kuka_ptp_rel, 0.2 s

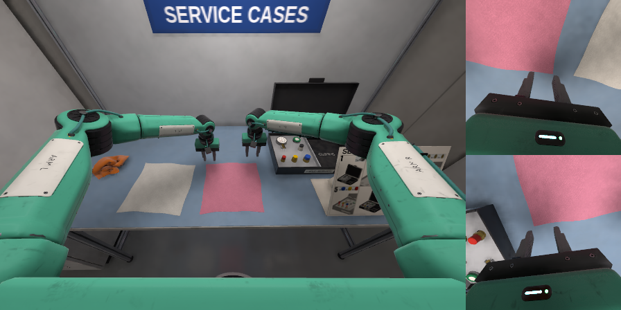R joints 87 19 -105 71 -87 74 -130, 695 -98 91, -1 -1 -100, -2 100 -1, 42. L joints 89 21 -113 73 -84 67 -128, 689 123 64, 0 0 -100, -3 100 0, 38. Torso joints 718. Base. Head 0 46. Camera 139 1 660, 69 0 -72, 0 -100 0

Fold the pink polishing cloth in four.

R: PTP_REL {A1 -2.14, A2 -0.83, A3 -0.59, A4 -1.79, A5 -1.06, A6 -1.75, A7 -0.58}
R: GRIP(39.4)
L: PTP_REL {A1 -0.65, A2 -0.14, A3 -0.17, A4 -0.32, A5 -0.36, A6 -0.54, A7 -0.01}
